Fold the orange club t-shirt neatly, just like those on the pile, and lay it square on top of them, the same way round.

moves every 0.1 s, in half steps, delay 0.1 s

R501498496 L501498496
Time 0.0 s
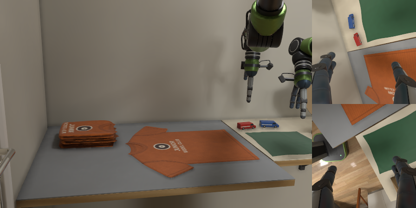C514 R639578545500600500521500598126t500425646i512574647m488574647e661498481 L603567594510588547481548414126t500575645i512426647m488426647e583505497

B503500502
B509502506
B518504511
B527506516
B534507521
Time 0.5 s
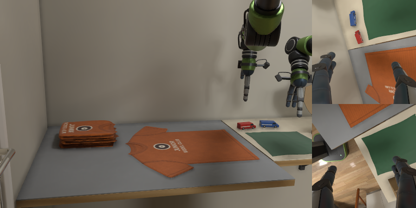C514 R635578551500600500518500598126t500425646i512574647m488574647e659497490 L598567599509588547484548414126t500575645i512426647m488426647e580504504

B539508525
B543509528
L499496496 B545510529
B545510529
B543510527
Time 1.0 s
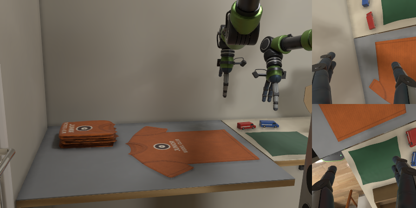C514 R620579575500600500509500600126t500425646i512574647m488574647e651497511 L579568619504588547492548412126t500575645i512426647m488426647e572505519

B540509525
B534507522
B528505518
B520504513
B511502507
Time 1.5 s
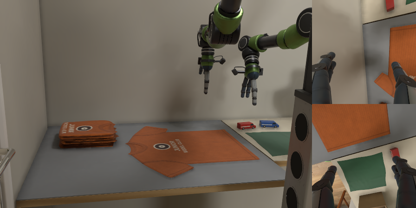C514 R604579595501600499500501600126t500425646i512574647m488574647e640498536 L559568636500588548500548412126t500575645i512426647m488426647e560505536

hold
hold
R505494493
hold
hold
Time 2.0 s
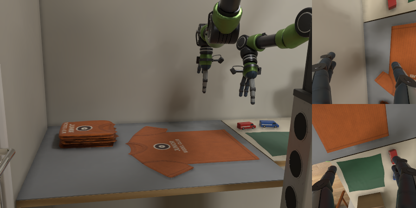C514 R604578594500600500500500600126t500425646i512574647m488574647e640498537 L559567635500588548500548412126t500575645i512426647m488426647e560505537

hold
hold
hold
hold
R501496496502494502500 L490496490500498500500
